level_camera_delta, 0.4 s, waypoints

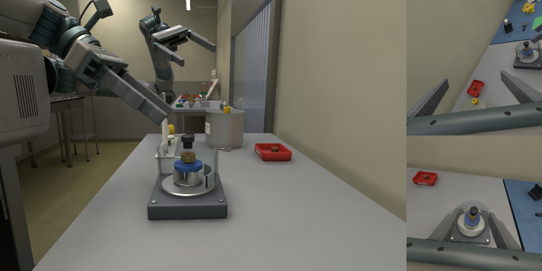R -77 59 444, 78 62 -2, -2 0 -100, 70. L -20 -85 806, 69 44 -58, -73 37 -58, 128. Base. Camera 1088, 0 22 97, 100 0 0

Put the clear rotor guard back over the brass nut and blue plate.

R471471500501501501500 L501500500500500500500 B500500500
